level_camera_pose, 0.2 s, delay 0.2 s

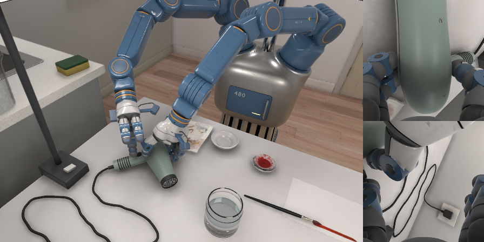R -119 464 488, 22 52 -83, 15 -85 -50, 115, tips 0 -68 117, 15 70 117, -15 70 117. L -51 536 528, -44 88 -18, -78 -47 -41, 61, tips 0 44 115, 15 -38 117, -15 -40 117. Camera 583, 1 62 79, 100 -2 0
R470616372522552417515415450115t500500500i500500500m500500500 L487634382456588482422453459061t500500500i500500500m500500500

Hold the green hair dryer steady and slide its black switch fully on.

R472617373523552418514415450115t500492496 L486634382457588482422453459046t500480495i500517495m500517496
